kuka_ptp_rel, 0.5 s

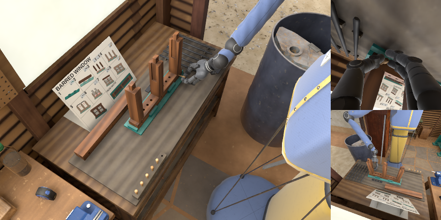R joints 50 62 -108 110 7 -47 -21, 647 -374 58, 64 -1 -77, -31 92 -26, 3, tips 0 -14 176, 15 8 177, -15 15 178. Torso joints 933. Base. Camera 345 605 1239, 22 -51 -83, -91 -41 0

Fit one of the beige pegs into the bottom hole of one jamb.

PTP_REL {A1 1.12, A2 -0.27, A3 -0.77, A4 -0.38, A5 -0.71, A6 0.20, A7 0.95}
GRIP(0.0)
SET_torso({t1 -1.5})
